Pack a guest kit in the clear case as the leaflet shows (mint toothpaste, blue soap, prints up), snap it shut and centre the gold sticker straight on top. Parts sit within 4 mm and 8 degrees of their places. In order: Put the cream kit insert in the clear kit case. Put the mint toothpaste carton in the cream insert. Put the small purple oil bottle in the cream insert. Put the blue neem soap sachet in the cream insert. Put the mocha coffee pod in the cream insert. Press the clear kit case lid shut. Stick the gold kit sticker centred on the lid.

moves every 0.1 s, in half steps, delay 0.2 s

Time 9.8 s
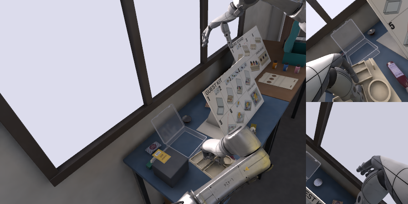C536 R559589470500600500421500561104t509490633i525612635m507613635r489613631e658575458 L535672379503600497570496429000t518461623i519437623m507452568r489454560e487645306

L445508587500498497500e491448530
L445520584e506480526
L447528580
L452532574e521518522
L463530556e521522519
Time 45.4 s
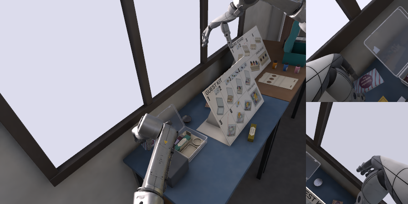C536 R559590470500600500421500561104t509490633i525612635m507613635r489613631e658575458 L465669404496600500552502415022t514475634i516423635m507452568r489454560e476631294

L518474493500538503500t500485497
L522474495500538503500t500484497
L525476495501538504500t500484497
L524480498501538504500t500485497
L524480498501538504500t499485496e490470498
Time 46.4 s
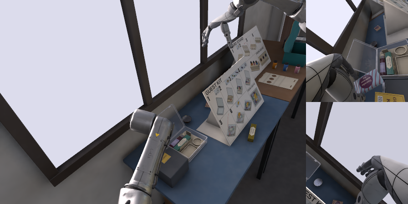C536 R559589470500600500421500561104t509490633i525612635m507613635r489613631e658575458 L477657403488599506481503402022t514475634i517423636m507452568r489454560e470617288

L528490503504538502500t499484496
L528492503504536502500t499484496
L529492504504536502500t499485497
L529494504504538502500t499485497i502515497
L528496503504538502500t499484497
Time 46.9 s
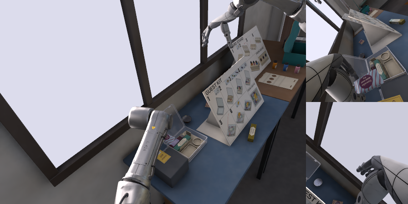C536 R559590470500600500421500561104t509490633i525612635m507613635r489613631e658575458 L484655405488598513448505415022t514476634i516423635m507452568r489454560e469613290

L528498503504538502500t499484496
L529498504504538502500t499484497
L529500504503538500500t499484496
L529502504503536500500t499484496
L528504503504536502500t499484496
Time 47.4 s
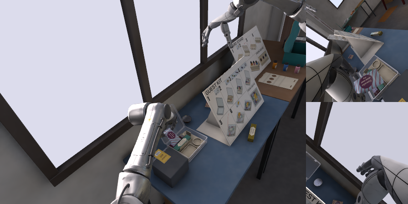C536 R559589470500600500421500561104t509490633i525612635m507613635r489613631e658575458 L493655407493597521420507440022t514475634i516423636m507452568r489454560e470613296

L527504504504538502500t499485497
L527506504504538499500t499485497
L528508503504538499500t499485496
L525510502504538499500t499484496
L524512501504536499500t499484496e516502538
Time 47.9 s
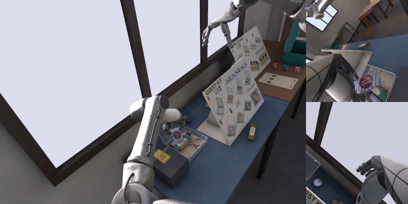C536 R559590470500600500421500561104t509490633i525612635m507613635r489613631e658575458 L501657409501596526404508473022t514475634i516423636m507452568r489454560e473615304

L524516501504536499500t499485497
L524516501504538499500t499485497
L521516501504538499500t499484497
L520518499504536499500t499484496
L520522499504536499500t499484496
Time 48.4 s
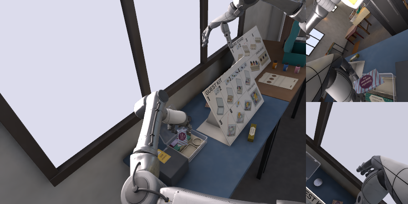C536 R559590470500600500421500561104t509490633i525612635m507613635r489613631e658575458 L508661410512595529401510509022t514476634i516423636m507452568r489454560e478617314

L519522497503538497500t499484496
L516522497503538497500t498485497
L513524497502538499500t498485497
L511526494502536499500t498485497
L511524494503534497500t499484496
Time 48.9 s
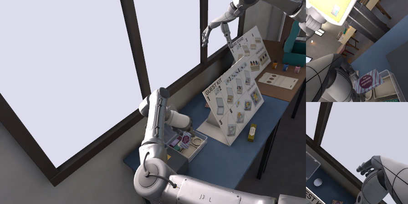C536 R559590470500600500421500561104t509490633i525612635m507613635r489613631e658575458 L513667410525593526411511544022t514475634i516423636m507452568r489454560e484620324

L508520494503530497500t499484496e528494540
L505518493502526499500t498484496e524486535
L503510495500516500500t498485497e518488524
Lt498485497e510494515
Lt498484496
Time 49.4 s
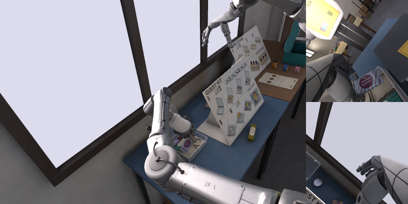C536 R559590470500600500421500561104t509490633i525612635m507613635r489613631e658575458 L515674409534592520428513568022t514475634i516423636m507452568r489454560e491619334

Lt498484496
L502498496t498484496
L500514497498500504500t498485497e509496511
L502532499497498505500t498485497e512492518
L502532499495498504500t498484496e517496520
L500524497497498503500t498484496e514504514
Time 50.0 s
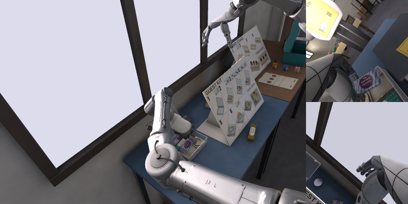C536 R559589470500600500421500561104t509490633i525612635m507613635r489613631e658575458 L515675409533593518428512568022t514475634i516423636m507452568r489454560e492618335

L500518497t498484496
L500516497t499487497i502513497
Lt499494499i501505499
Lt500501500i499500500
L500498497i499500500
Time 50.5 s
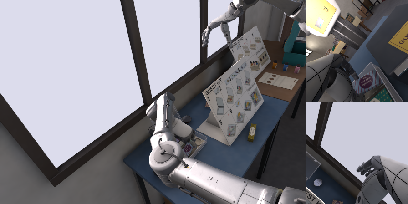C536 R559589470500600500421500561104t509490633i525612635m507613635r489613631e658575458 L515683409531594517427512567022t514476634i517423636m507452568r489454560e494619337

Li500499500
Lt500501500
Lt500502500i501498500
Lt499504500i500496500
Lm500501502r500501502
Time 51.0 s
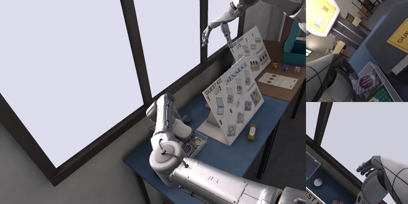C536 R559590470500600500421500561104t509490633i525612635m507613635r489613631e658575458 L515683409531594517427512567025t514478634i516421636m507452568r489454560e495619337

Lt500501500m500501505r500502505
Lt500501500
Lm500500503
L500498497
Li500498500
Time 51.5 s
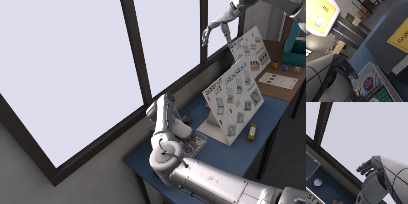C536 R559590470500600500421500561104t509490633i525612635m507613635r489613631e658575458 L515683409531594517427512567028t513480634i516419636m507453572r489455564e495619337

hold
Li500498500
hold
hold
Li500498500
hold
L502498496
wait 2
L502482496t500502500i500498500
L502468496500498500500
L501464494498488501500t500501500i499500500m500500502r500500502
L499466496498476504500t500499500i500501500m500500504r500501504
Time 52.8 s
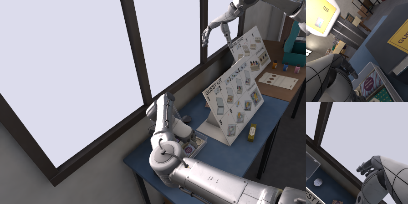C536 R559590470500600500421500561104t509490633i525612635m507613635r489613631e658575458 L515682409531594517427512567030t513481634i516417635m507453573r489456565e494619337

L499470496498468504500i500502500m500500505r500501505
L499474496497466503500m500500504e472490466
L499476496497464503500r500500502e472488466
L499476496497464503500
L499476496497464503500m500500501r500500501
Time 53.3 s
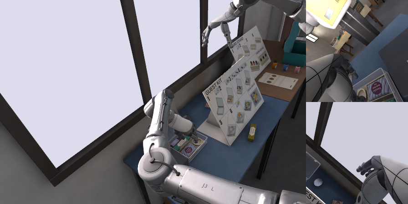C536 R559589470500600500421500561104t509490633i525612635m507613635r489613631e658575458 L514674409523595521413511548029t513481634i516418635m507453579r489457570e486616329

L497476497497464503500
L497476497496464501500
L497476497496464501500
L499476498496466501500e483480473
L499476498496466501500
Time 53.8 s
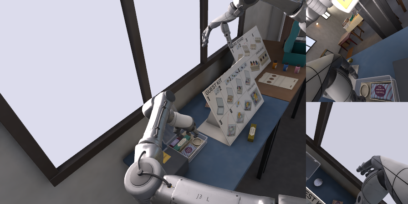C536 R559589470500600500421500561104t509490633i525612635m507613635r489613631e658575458 L513668409512597523402509515029t513481634i516418635m507453580r489457571e479613319

L497476497496464501500
L496478495496464501500
L496478498496466501500
L496478498496466501500
L495478497497464500500
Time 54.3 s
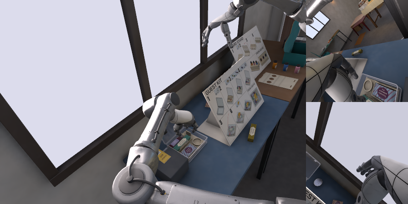C536 R559590470500600500421500561104t509490633i525612635m507613635r489613631e658575458 L512662409503598520402507481029t513481634i516418635m507453580r489457571e474607311

L495476497496464498500e489470481
L495476497496464498500e491468486
L493476498494466499500
L493478498496466498500
L493478498496464498500
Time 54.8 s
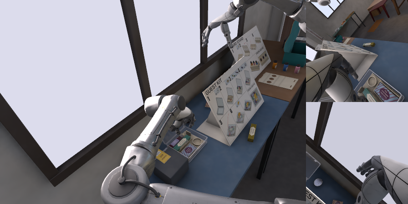C536 R559589470500600500421500561104t509490633i525612635m507613635r489613631e658575458 L511656409497599515414505449029t513481634i516418635m507453580r489457571e471600306

L492480496496464498500
L492480496496464498500
L489480496495464497500
L489480496496464495500
L487482497497464497500
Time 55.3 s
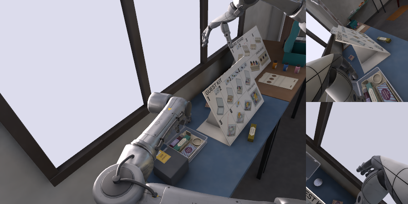C536 R559590470500600500421500561104t509490633i525612635m507613635r489613631e658575458 L508650409495600508437503422029t513481634i516418635m507453580r489457571e470593302

L487482497497466497500
L486482496496466495500
L483484496496464495500e499488496
Re496500501 L483488496497466497500e499492498
L485490494497470497500
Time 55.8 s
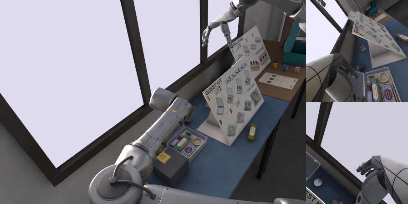C536 R559590470500600500421500561104t509490633i525612635m507613635r489613631e658575458 L504646408497600503467502406029t513481634i516418635m507453580r489457571e469591300

L488492495497476497500
L491496495499482498500
L495496497500490500500
hold
hold
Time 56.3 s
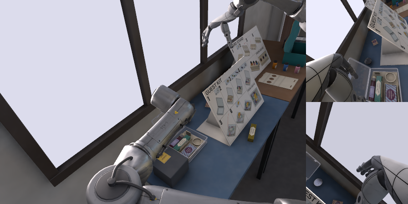C536 R559590470500600500421500561104t509490633i525612635m507613635r489613631e658575458 L500643408500600500493500400029t513481634i516418635m507453580r489457571e469590298

hold
Lt499503501i501495501m500500505
Lt498512502i503486502m499495524
Lt496521500i507477500m498471546
Lt496523498i506478498m498444545
Lt498517497i506487498m499448525
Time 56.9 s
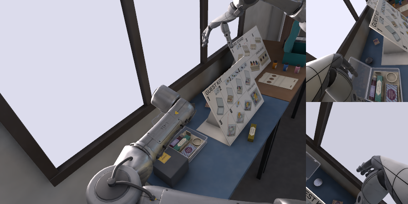C536 R559589470500600500421500561104t509490633i525612635m507613635r489613631e658575458 L500643408500600500494500400044t512489636i518407637m506451598r489457571e469590298

Li503493498m503465506
Li502497500m502485501
Lt500501500
hold
B502500494
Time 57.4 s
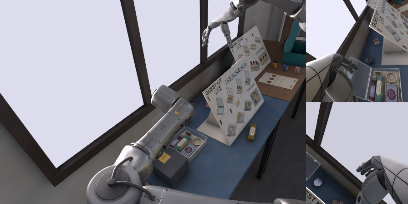C536 R559589470500600500421500561104t509490633i525612635m507613635r489613631e658575458 L500643408500600500494500400104t509510633i526387634m506389635r489457571e469590298

B509501479
L500500500 B516501462
B521501451
B523502448
B521502452
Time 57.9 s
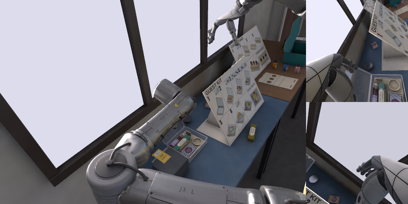C536 R571590478500600500427500569104t509490633i525612635m507613635r489613631e668575456 L506644422500600500484500401104t509510633i526387635m506388635r489457571e464590317

B514501465
B506500483
hold
hold
hold
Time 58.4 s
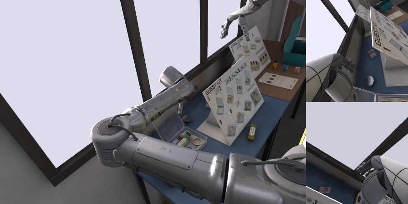C536 R585590486500600500435500576104t509490633i525612635m507613635r489613631e679575453 L514644437499600500473500404104t509510633i526387635m506388635r489457571e460590337

hold
hold
hold
hold
hold
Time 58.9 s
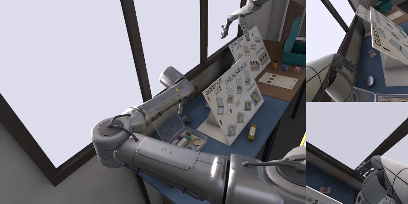C536 R584590486500600500435500576104t509490633i525612635m507613635r489613631e679575453 L514644437500600500473500404104t509510633i526387635m506388635r489457571e460590337

hold
L502508501t500498501i500504501m500501500
L506520505t501494501i500507501m500505500
L511530509t501491501i500510501m500508500
L515536510502500501500t502490501i500510500m500510500
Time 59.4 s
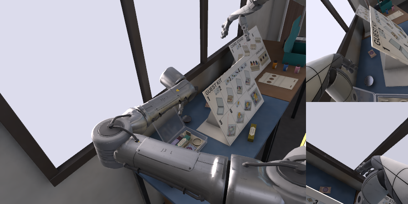C536 R584589486500600500435500576104t509490633i525612635m507613635r489613631e679575453 L514645437500600500473500404104t509509633i526390635m506388635r489457571e460590337

L519546508t501493500i500510500m500510500
L523554510500500503500i500509500m500510500
L522556515502500504500t501498499i500509500m500510500
L519558521502500504500t501494500i500503500m500505500
L515556530t501491500i500503500m500505500
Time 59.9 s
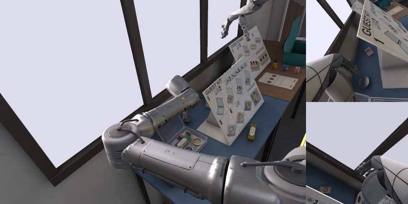C536 R584589486500600500435500576104t509490633i525612635m507613635r489613631e679575453 L519658441498600500473499404076t511498634i526407636m506404635r489457571e463599342

L507552536503500502500t500501500i500500499m500501500
L500546541t500497500i500505499m500505499r500500499e528526532
L495540542502500504500t500499500i500501500m501502500r500500501
L492530539r500500501
L490522535503500502500t501497499m500499500
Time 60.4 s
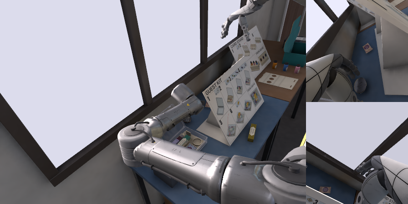C536 R584590486500600500435500576104t509490633i525612635m507613635r489613631e679575453 L521672451496600501473499404063t512492634i526413635m506412635r489457571e470609350

L490516528t501496500
L494510521t500496500i500503500m500502500r500500499
L495504509502498501500t500499500i500500499m500500501
Li500499500m500499500
L500498497502500501500m500499500
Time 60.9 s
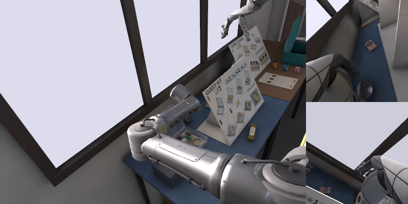C536 R584590486500600500435500576104t509490633i525612635m507613635r489613631e678575453 L519678460494600501473499404058t512487634i526413636m507412635r489457571e476612356

hold
hold
hold
L501518498
L501536498
L500538497
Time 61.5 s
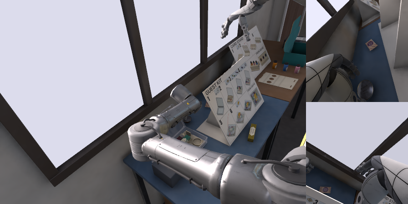C536 R584589486500600500435500576104t509490633i525612635m507613635r489613631e679575453 L519679460493600502473500404060t512487634i526411636m507411635r489457571e476613356

L498530496
L500526497
L500520497
L501512496
L500502497
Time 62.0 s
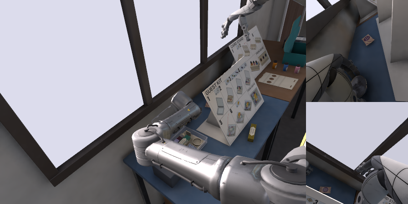C536 R584589486500600500435500576104t509490633i525612635m507613635r489613631e679575453 L519688460493600502473500404060t512487634i526411636m507411635r489457571e478619356

hold
Lt500498500i500502500m500502500
Lt501495500i500505500m500505500
Li500505500m500505500
Lt501496500i500505500m500505500
Lt501496500i500505500m500505500
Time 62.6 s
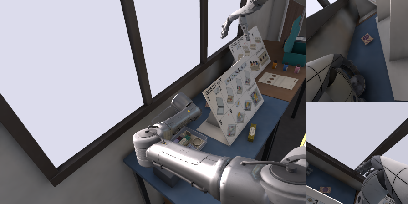C536 R584590486500600500435500576104t509490633i525612635m507613635r489613631e679575453 L519689460493600502473500404055t513485634i526413636m507413636r489457571e479620356

Li500505500m500504500
Lt501497500m500503500
Lt500498500
Lt500496499i500502499m500503499r500500498
Li500503499r500500497
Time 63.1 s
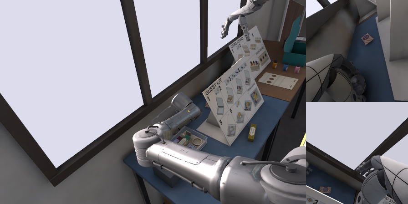C536 R584590486500600500435500576104t509490633i525612635m507613635r489613631e679575453 L519689460493600502473500404042t514479634i526421636m507421636r489457571e479620356

Lt500497500i500502500m500503499r500500497
Lr500499497
Lt500497500
Li500502500
Lt500497500i500501500m500502500
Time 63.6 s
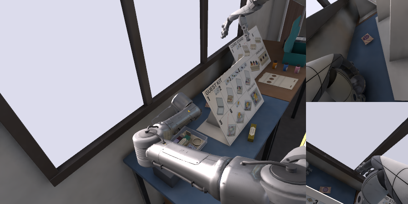C536 R584590486500600500435500576104t509490633i525612635m507613635r489613631e679575453 L519689460493600502473500404039t514478634i526423635m507422635r489456567e479620356

Lt500498500
Lt500499500r500500501
hold
L500492497t500499500m500501500r500501502
L500484497t500499500
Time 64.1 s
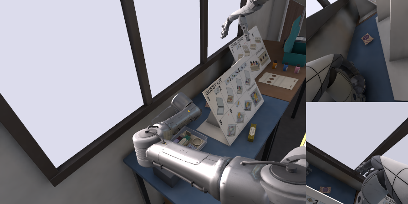C536 R584590486500600500435500576104t509490633i525612635m507613635r489613631e679575453 L519689460493600502473500404039t514478634i526424635m507422635r489456567e479620356

L500468497r500500502
L498454493t500499500e492470504
L500440477r500500501e479458491
L505430458
L513434436500494500500
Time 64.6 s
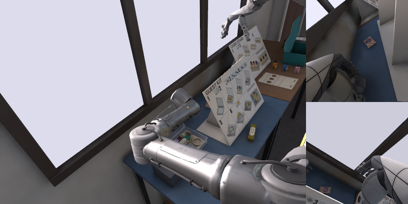C536 R584590486500600500435500576104t509490633i525612635m507613635r489613631e679575453 L518681459493600502473500404039t514479634i526424635m507422636r489456569e477616356

L518442420498486499500
L521456409498478499500
L523468406498470499500
L525484405497468500500e484512469
L525500405497468500500e488520473
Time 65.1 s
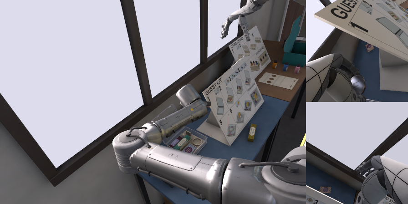C536 R584589486500600500435500576104t509490633i525612635m507613635r489613631e679575453 L522666440493600502486501401039t514479634i526424635m507422636r489456570e467610345

L517526417497470500500e497538478
L509546438497472500500e505548484
L502552466497478500500e511544493
L499544489497486500500e510532500
L497524498
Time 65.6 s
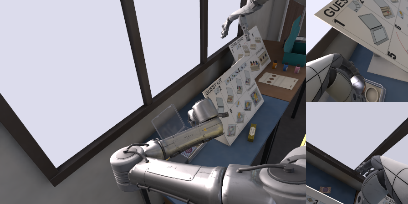C536 R584589486500600500435500576104t509490633i525612635m507613635r489613631e679575453 L527672419494600499515500401039t514479634i526424635m507422635r489456570e465619337

L500508497
hold
hold
L498510499502496501500
L499522502
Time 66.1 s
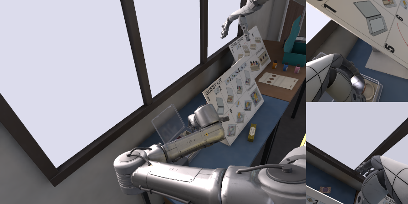C536 R584589486500600500435500576104t509490633i525612635m507613635r489613631e679575453 L526677419493600498519499402039t514479634i526424635m507422635r489456570e466623337

L500522500500498500500
L501516498
L500514497
L500512497t500499500i500499500
L501504496t500499500i500499500m500501500
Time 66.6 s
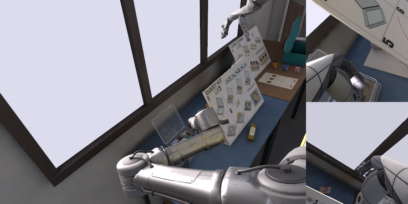C536 R584590486500600500435500576104t509490633i525612635m507613635r489613631e679575453 L526682419493600498521500402039t514479634i526424635m507422635r489456570e467627337

Lt500501500m500499500
L500494497
L498494499t500502500i500499500m500499500
L500494497m500498500
L500494497t499503500i500497500m500496500
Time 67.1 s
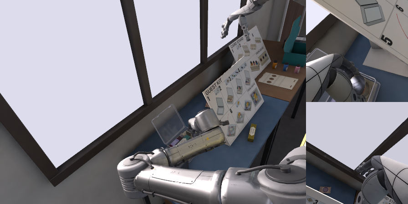C536 R584589486500600500435500576104t509490633i525612635m507613635r489613631e679575453 L526682419493600498521500402041t514479634i526423635m507421636r489456570e467628336

Lt499505500i500493500m500494500
Lt499504500m500496500r500500501
Lt500502500
Lr500500501
Lr500500501
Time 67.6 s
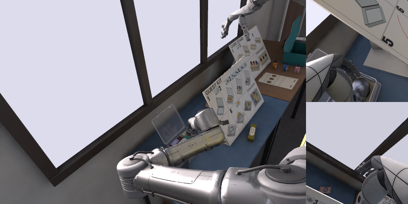C536 R584590486500600500435500576104t509490633i525612635m507613635r489613631e679575453 L526682419493600498521500402052t513484634i526416636m507415636r489456570e467627336

hold
Lt500498500i500502500m500502500
L500498497501500498500t501494500i500506500m500506500
L498496496501500496500t501491500i500509500m500509500
L497496498501500496500t502490500i500510500m500510500
L497498498501500496500t502490500i500506500m500506500
L497498498501500496500t501496500i500506500m500506500
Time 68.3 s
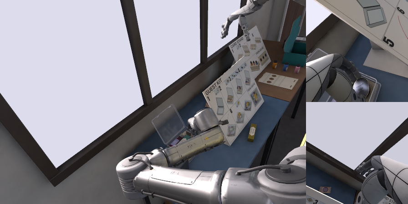C536 R584590486500600500435500576104t509490633i525612635m507613635r489613631e679575453 L526681419495600499521500402038t514477634i526423636m507423636r489456571e467627336

L497498498502500494500t501497500
L495498496t500498499m500503499
L495498496501498496500t500496499i499502499m500503499r500500497
L498502499t500499500i499500500m500499500r500501500
L500504497i500499500m500499500r500500501
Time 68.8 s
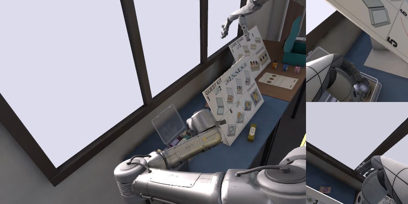C536 R584589486500600500435500576104t509490633i525612635m507613635r489613631e679575453 L525681419499600500521500402022t515469634i526431636m507431635r489456571e466628333

L500504497
L500504497
L502502497
L505502497
L505502497
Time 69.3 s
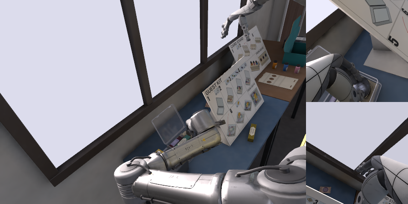C536 R584589486500600500435500576104t509490633i525612635m507613635r489613631e679575453 L525682419500600500521500402022t515468634i525431635m507430635r489456571e466628332

L505502497
hold
L502498497e499492504
L500494497
L500490497
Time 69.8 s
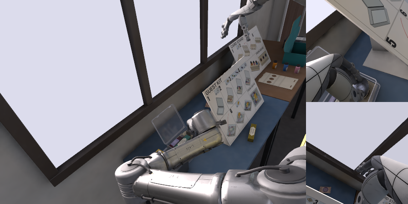C536 R584590486500600500435500576104t509490633i525612635m507613635r489613631e679575453 L526682419500600500522500402021t515468634i525431635m507431635r489456571e466629333

hold
hold
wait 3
L500498500
hold
hold
